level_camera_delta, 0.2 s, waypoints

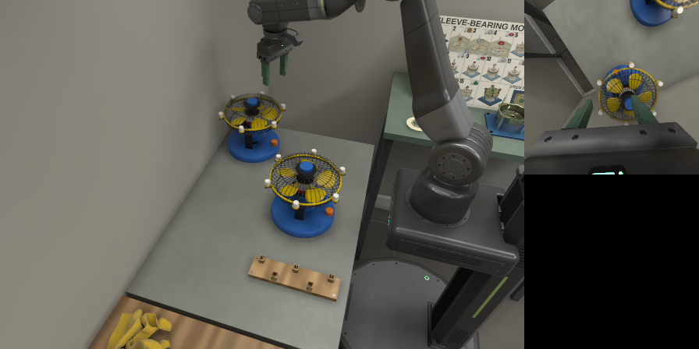R 29 581 1047, -1 100 0, -67 0 -74, 69. Base. Camera 862, -1 69 72, 100 2 0

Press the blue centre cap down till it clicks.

R537476488500500499500 B500500500
